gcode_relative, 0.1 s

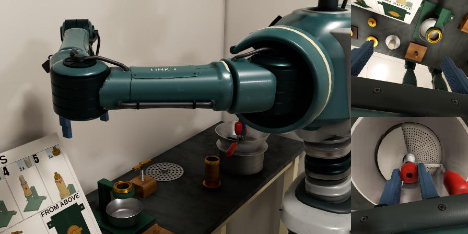R 342 -329 137, 0 0 -100, -32 95 0, 27. L 486 238 323, 0 0 -100, 0 -100 0, 110. Base. Camera -181 873 680, 51 -78 -36, -84 -55 -1

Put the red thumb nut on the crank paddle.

T1 G91 G1 X-0.2 Y0.0 Z-2.5 A0.0 B0.0 C0.0 S1.2
